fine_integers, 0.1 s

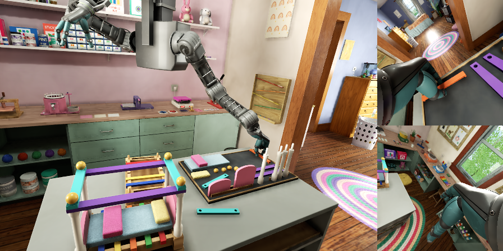R 544 49 517, 0 0 -100, 100 0 0, 96, tips 15 -12 123, 21 106 124, 4 106 125, -13 107 122. L -20 708 29, 0 0 -100, 85 -53 0, 9, tips 15 -30 125, 15 -63 125, 7 -44 74, -10 -40 66. Base. Camera 1006 909 507, -79 -51 -34, -56 82 6
54361,4905,51701,-22205,-22219,0,9600,1493,-1202,12307,2112,10564,12424,394,10632,12533,-1255,10668,12163,-2048,70767,2910,27488,15147,44,875,1535,-2971,12484,1547,-6328,12549,654,-4364,7421,-961,-4020,6594,0,0,0

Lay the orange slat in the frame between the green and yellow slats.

54375,4898,51675,-22206,-22219,0,9600,1492,-1200,12307,2113,10562,12425,393,10631,12533,-1256,10666,12164,-2189,70761,2610,27480,15147,44,813,1551,-2970,12485,1536,-6310,12546,639,-4376,7481,-962,-4019,6604,2,-4,-2
